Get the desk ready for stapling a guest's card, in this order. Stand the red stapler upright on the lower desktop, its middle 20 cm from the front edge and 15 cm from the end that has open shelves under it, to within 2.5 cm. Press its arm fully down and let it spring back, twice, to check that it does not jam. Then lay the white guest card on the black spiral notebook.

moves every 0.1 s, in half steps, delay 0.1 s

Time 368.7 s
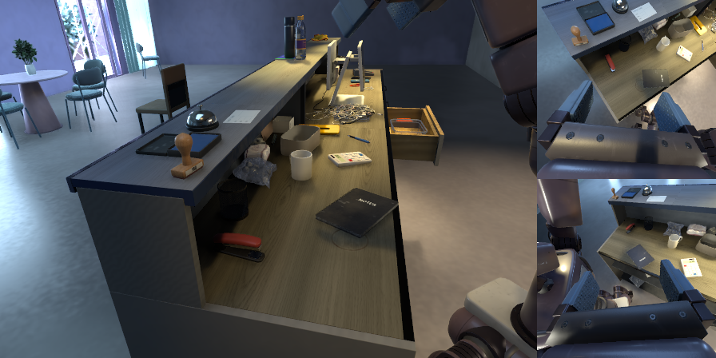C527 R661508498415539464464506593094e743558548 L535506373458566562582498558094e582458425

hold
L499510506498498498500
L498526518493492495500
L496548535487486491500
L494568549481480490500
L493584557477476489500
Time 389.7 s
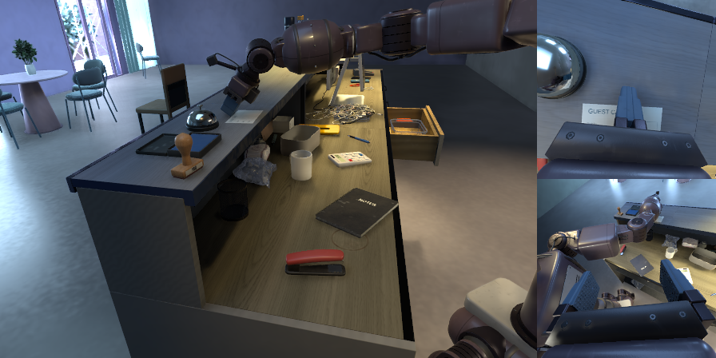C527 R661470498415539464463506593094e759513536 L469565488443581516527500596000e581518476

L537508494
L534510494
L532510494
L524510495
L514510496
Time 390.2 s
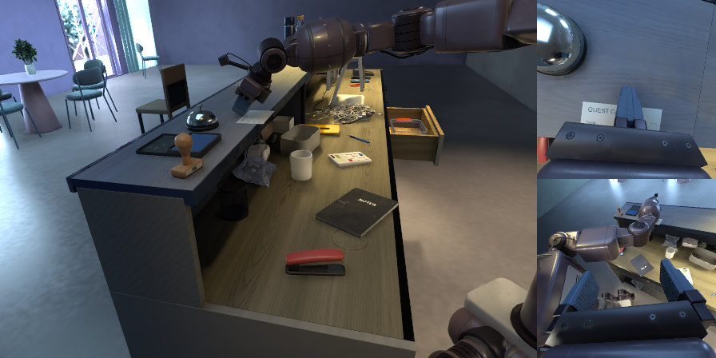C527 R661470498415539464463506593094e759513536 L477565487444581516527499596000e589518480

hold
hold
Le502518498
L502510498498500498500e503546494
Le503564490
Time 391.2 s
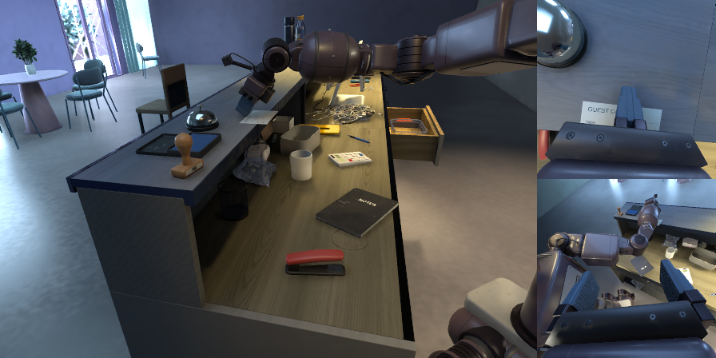C527 R661470498415539464464506593094e759513536 L479565487445582516527500596000e590537476

L496508496e488564467
Le484562464
Le481560460
Le479558458
L494506497e477554456
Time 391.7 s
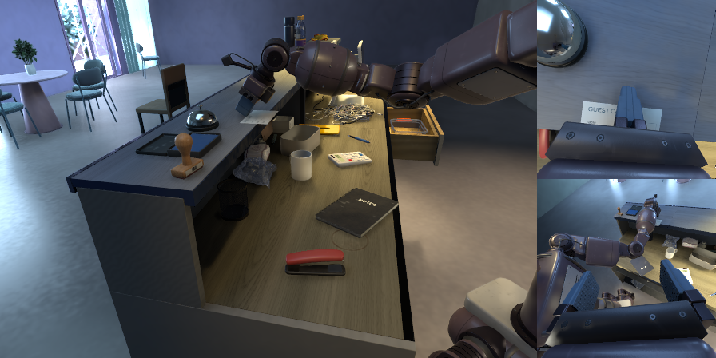C527 R661470498415539464463506593094e759513536 L479565487445582516527500596000e588549469

L494506497500500502500e474552453
Le474546451
Le472542449
Le470540447
L498498498496504502540e475528459
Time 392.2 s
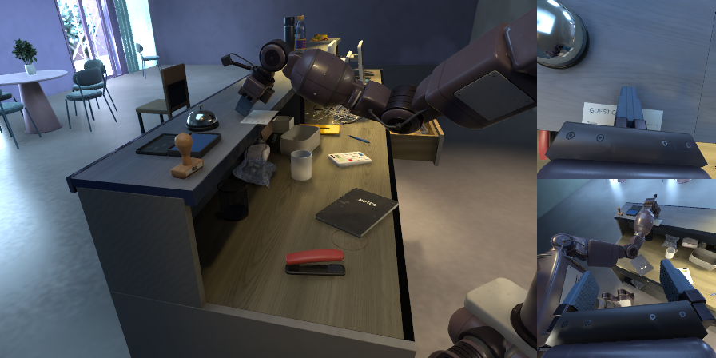C527 R661470498415539464463506593094e759513536 L479565487445582516527500596000e582561458

L496484500491514507540e490508485
L500468500484524516540e502502500
L510460499477536523540e512514497
L521466493467544528540e521528487
L529478489462550533540e525544475
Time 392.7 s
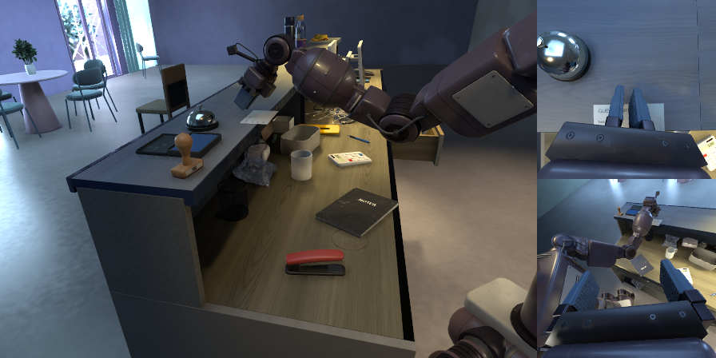C527 R661470498415539464463506593094e759513536 L480559486438577517544517588019e580565453

L537488490458550535539e534554468
L543494489456550535500e533558460
L545494489454548536500
L545496487450544536500
L543496487448542538500
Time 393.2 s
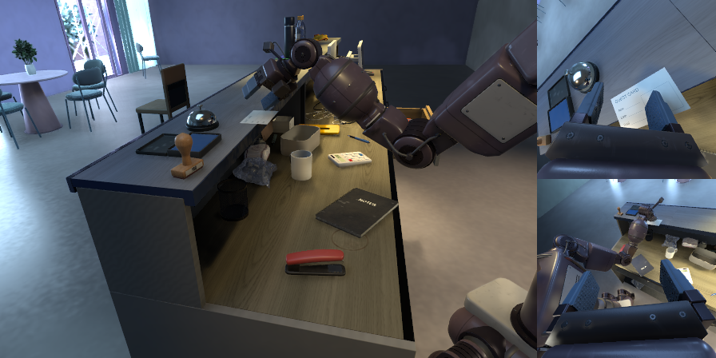C527 R661470498415539464463506593094e759513536 L490556483424562520563562548065e587578444

L543494489448540538500
L541498489450536536500
L539504489456530535500
L531520490466520534500
L517534494484510532500
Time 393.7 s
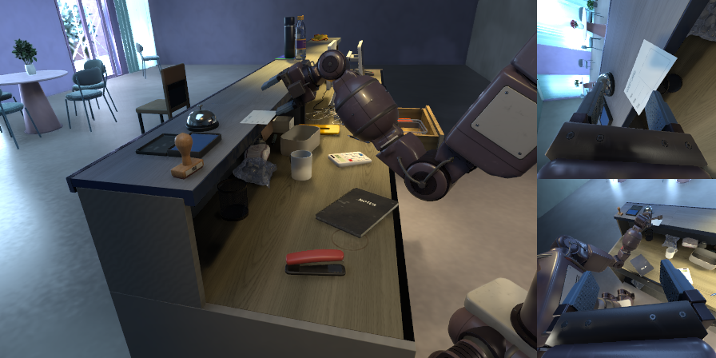C527 R661470498415539464463506593094e759513536 L502557480412542522541591494065e591592422

L498540500497504525500
L477532507502502518500
L463518510503502512460
L461508511503500508460
L471502508502500504460
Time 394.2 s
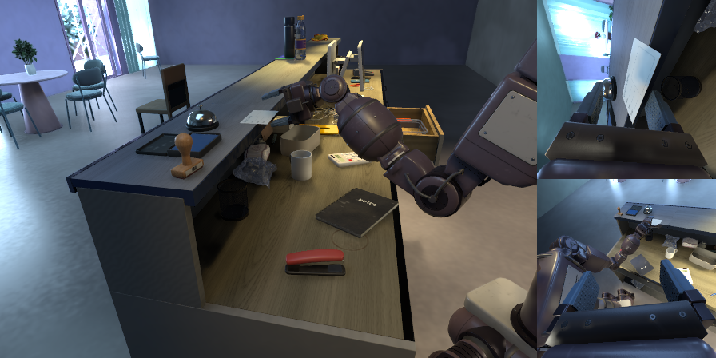C527 R661470498415539464464506593094e759513536 L497564482407528524527596492065e592594416

hold
L496500500500500500500
L500500500500500500460
L500500500500500500463
hold
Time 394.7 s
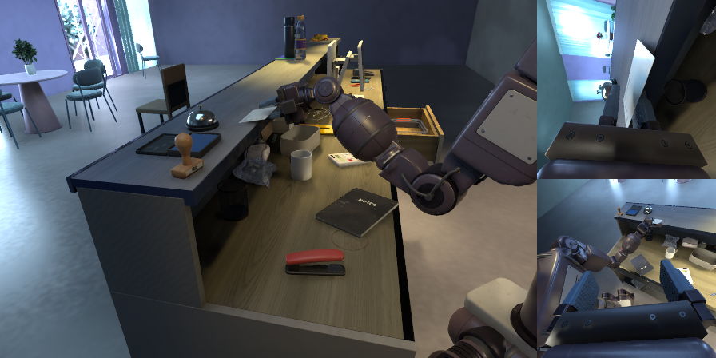C527 R661470498415539464464506593094e759513536 L495564482407527524526596493008e591594417

hold
hold
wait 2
L512486497
L527474493
L553478486
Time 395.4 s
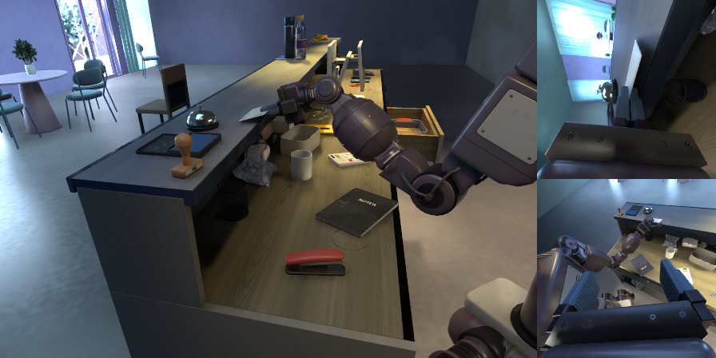C527 R661470498415539464464506593094e759513536 L495563482407527524526596493000e591594417

L574492481498502498500
L590514477497504494500
L594532477495506493500
L588556477495510491500
L578572481495512491500
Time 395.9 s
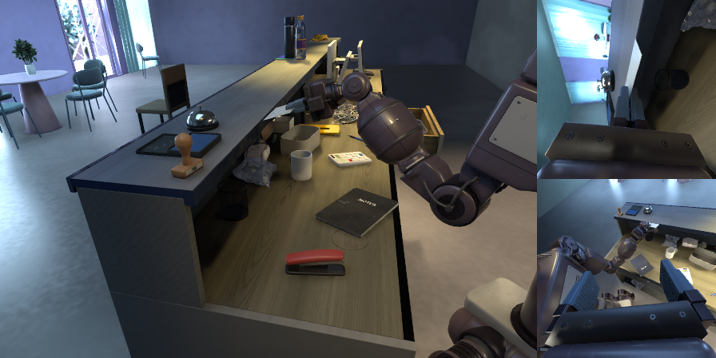C527 R661470498415539464463506593094e759513536 L517564477409531527530595490000e607601409

L572584481495514489500
L573586483495514489500
L572586481495516489500
L572584481495516489500
L572584481495516489500e565502438
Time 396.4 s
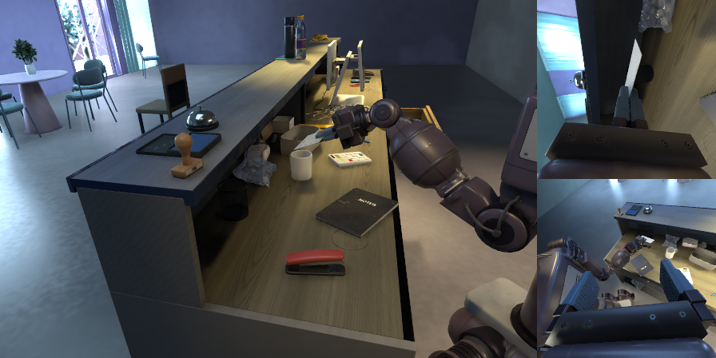C527 R661470498415539464463506593094e759513536 L536586472416541536537591481000e624605392

L573584483495516489500
L573584483497516490500
L571582484497516490500
L565578484497516490500
L557574485497514492500e539488453
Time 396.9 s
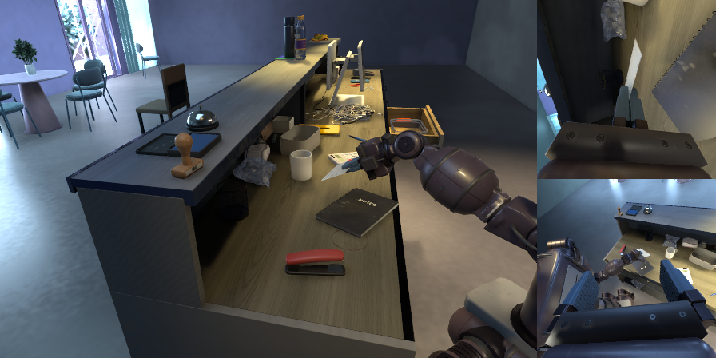C527 R661470498415539464463506593094e759513536 L554607468426550546542587472000e638603376

L541566489499510494500
L528556495500506496500
L512544497
L506534499
L502520500
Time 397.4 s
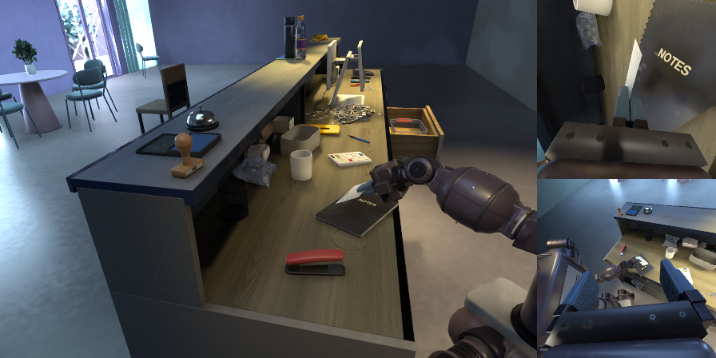C527 R661470498415539464463506593094e759513536 L562621466431553550543585469000e643602371

L500508500500502500500
hold
hold
L502506500
L502512500
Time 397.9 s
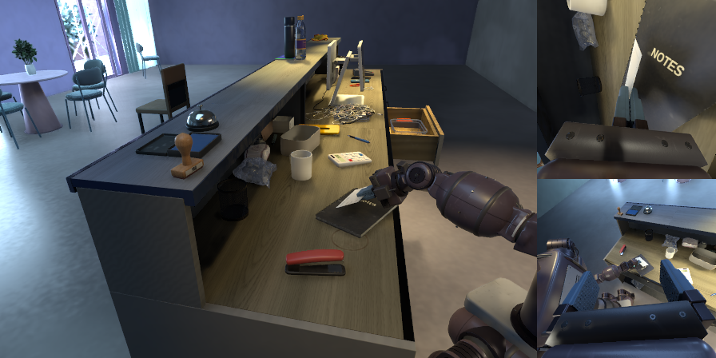C527 R661470498415539464464506593094e759513536 L562623466432553550542585469000e643602370

L500516500
L498514500500500498540
L500508500500500498540
L500502500500500500540
L502500500500500500540
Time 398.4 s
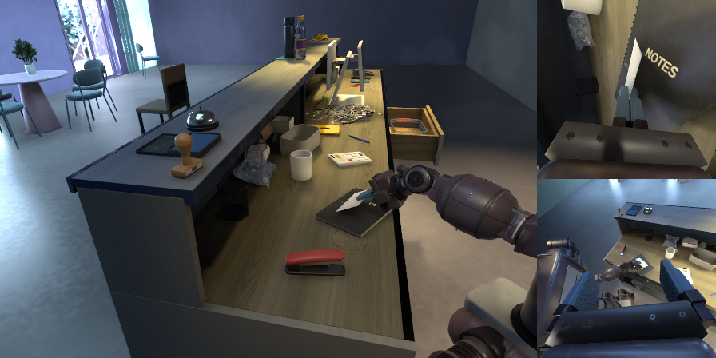C527 R661470498415539464464506593094e759513536 L562626466432553550543585468000e642602370

L500500500500500500529
hold
hold
hold
hold
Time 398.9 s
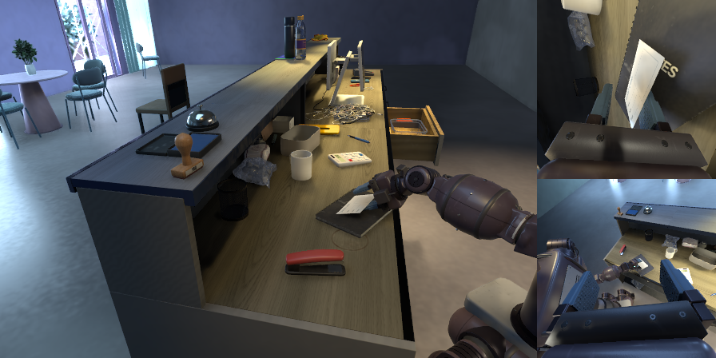C527 R661470498415539464464506593094e759513536 L562626466432553550543585469042e643602370

hold
L505502495495500495500
L513502490493498489500e504500500
L520500485488498483500e506500497
L528494481483498478500e504500500
L526466481483496478500e503500508
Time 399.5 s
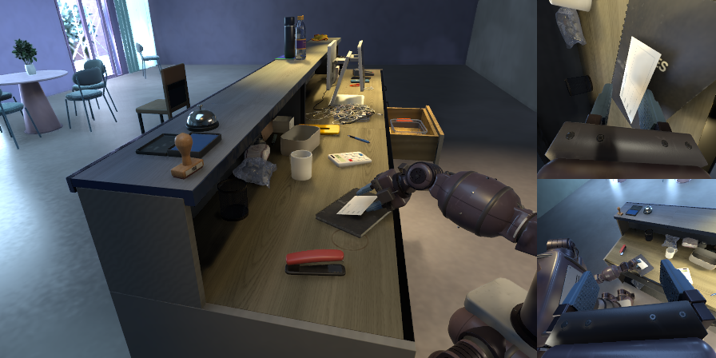C527 R661470498415539464464506593094e759513536 L566626463438564545552577462042e643602370

L518434484485490480540
L506408485488486481540
L498400484487486479540
L494406483487488479540
L490418481489490479536
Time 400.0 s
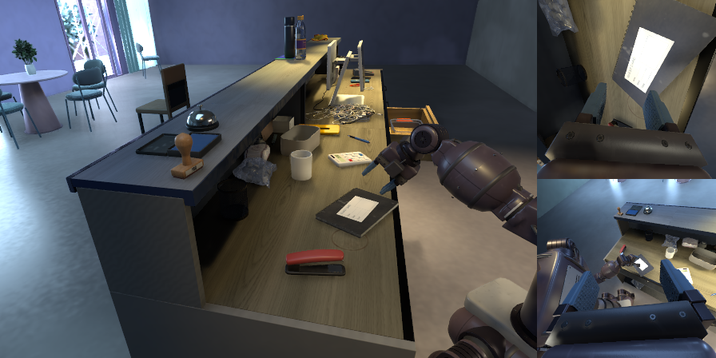C527 R661470498415539464464506593094e759513536 L568605458447579531568561460072e640603380

L492438485490492485500
L493458491493494489500
L495480495
hold
L500500500
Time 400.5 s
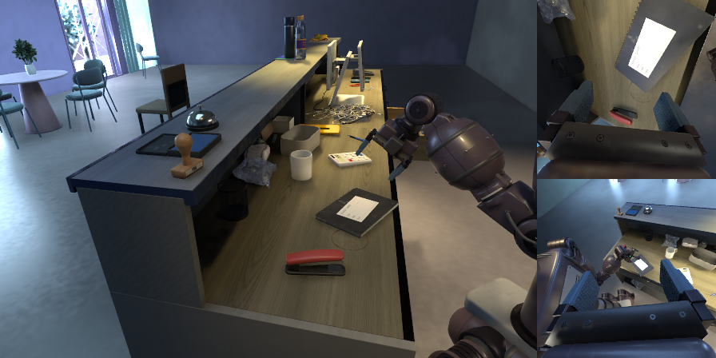C527 R661470498415539464464506593094e759513536 L567596456453585525575553460093e634604388

hold
hold
hold
hold
hold
hold
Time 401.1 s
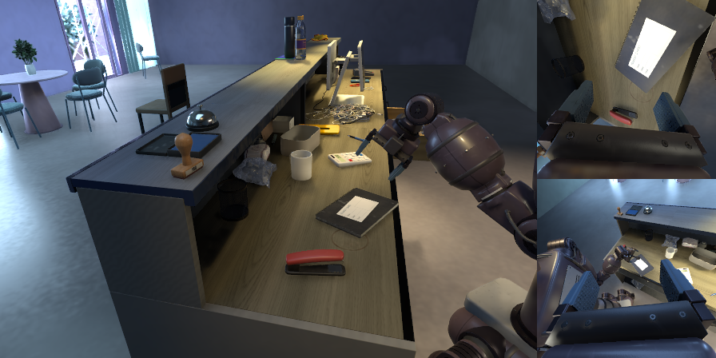C527 R661470498415539464464506593094e759513536 L567596456453585525575553460093e634604388

hold
hold
hold
hold
hold
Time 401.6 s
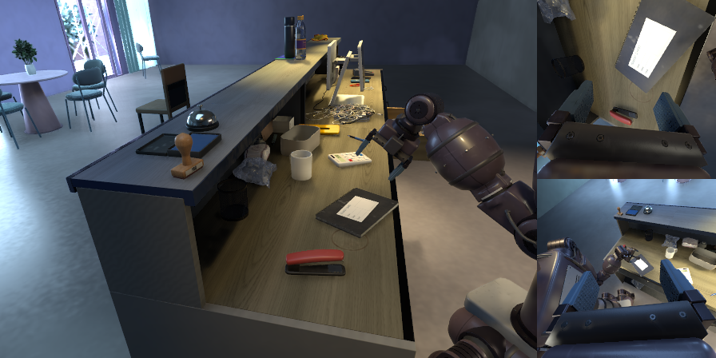C527 R661470498415539464464506593094e759513536 L567596456453585525575553460093e634604388

done
